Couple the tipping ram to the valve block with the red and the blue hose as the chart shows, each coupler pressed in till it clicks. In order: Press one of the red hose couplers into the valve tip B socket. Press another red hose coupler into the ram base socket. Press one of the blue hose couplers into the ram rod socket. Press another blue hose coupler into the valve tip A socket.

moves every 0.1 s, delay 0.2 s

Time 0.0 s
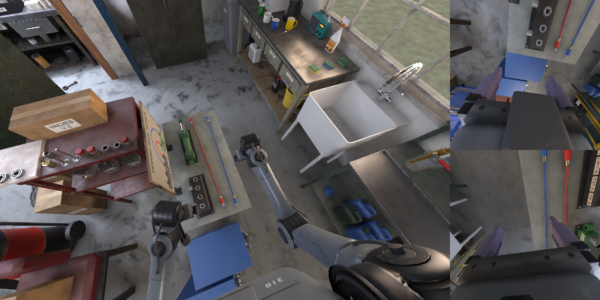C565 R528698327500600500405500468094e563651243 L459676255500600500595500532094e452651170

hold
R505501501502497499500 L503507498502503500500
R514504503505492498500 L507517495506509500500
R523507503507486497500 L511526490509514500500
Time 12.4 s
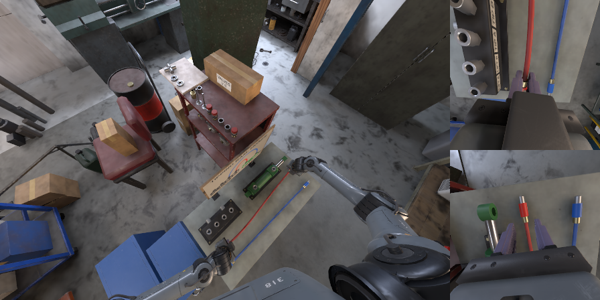C565 R614741330519596520571500430040e621626259 L506731225514598516555505417014e419644185

R500521500
R500518500
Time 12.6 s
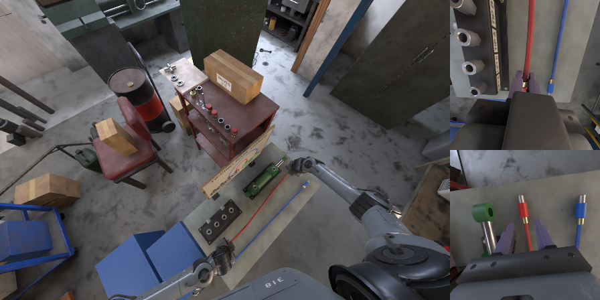C565 R613746330519596520571500430040e618629260 L506731225514598516555505417014e419644185

R500515500
R500511500
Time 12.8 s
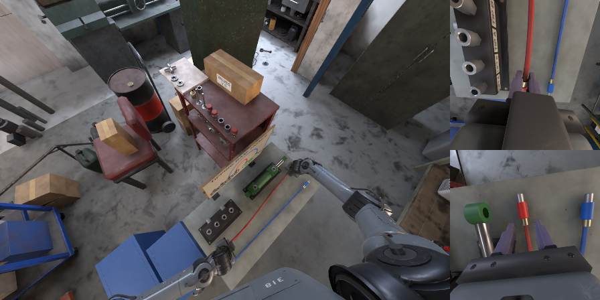C565 R613750330519596520571500430040e614631261 L506731225514598516555505417014e419644185

R500508500
hold
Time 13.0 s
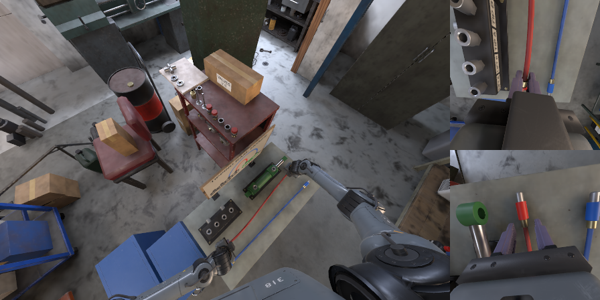C565 R613753330519596520571500430040e611632262 L506731225514598516555505417014e419644185

hold
R500500499
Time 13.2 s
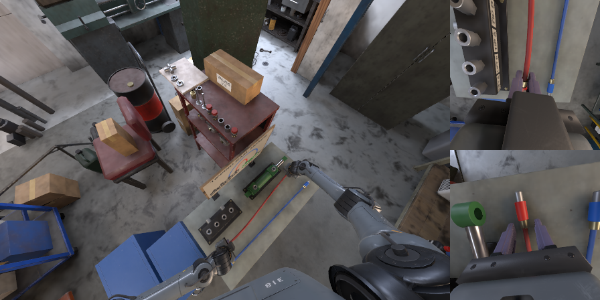C565 R613754330519596520571500430040e610632263 L506731225514598516555505417014e419644185

R500500499500500499460
hold
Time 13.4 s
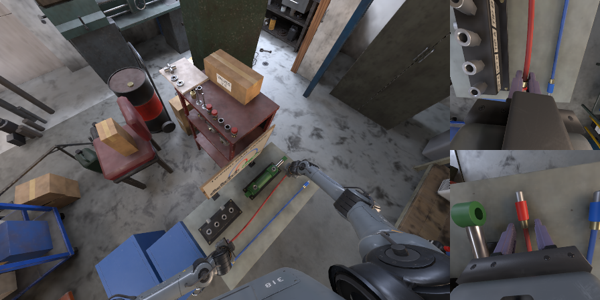C565 R613754330519596520571500430040e610632263 L506731225514598516555505417014e419644185

hold
hold
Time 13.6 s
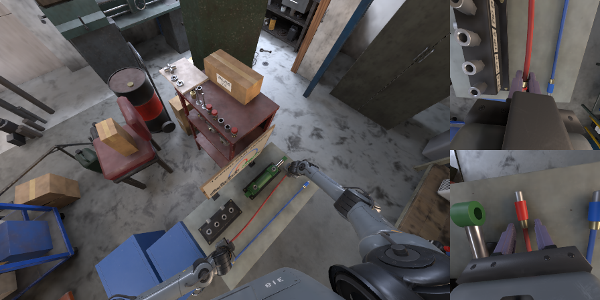C565 R613754330520596520571500430034e610632263 L506731225514598516555505417014e419644185

hold
hold
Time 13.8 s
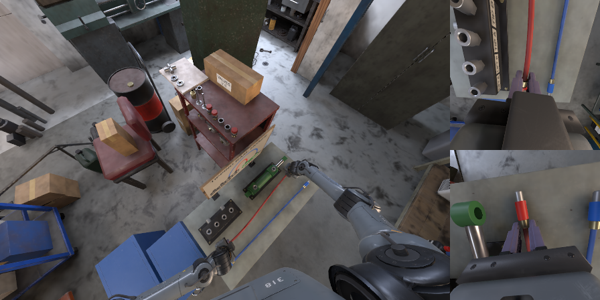C565 R613754330520596520571500430015e610632263 L506731225514598516555505417014e419644185

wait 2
R500490499500502504500 L500494500502502498500
R499480499499505508500 L501489501504504496500
